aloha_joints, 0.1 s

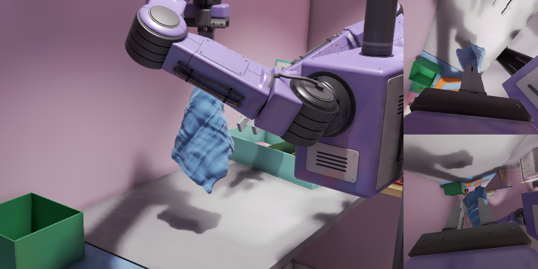R joints 131 55 30 120 19 -44 -98, 413 -83 209, -6 90 -43, -100 -7 1, 35. L joints 120 38 98 103 -7 -139 -119, 406 111 412, 0 -1 -100, -90 -44 0, 2. Torso joints 757. Base. Camera -424 1126 625, 61 -74 -29, -77 -64 2
[2.089, 0.661, 1.708, 1.793, -0.119, -2.425, -2.077, 0.02, 2.290, 0.952, 0.518, 2.098, 0.334, -0.774, -1.712, 0.37, 0.757, 0.000, 0.000, 0.000]

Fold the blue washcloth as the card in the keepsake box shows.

[2.053, 0.655, 1.749, 1.790, -0.092, -2.486, -2.219, 0.00, 2.257, 0.954, 0.539, 2.083, 0.348, -0.789, -1.728, 0.37, 0.757, 0.000, 0.000, 0.000]
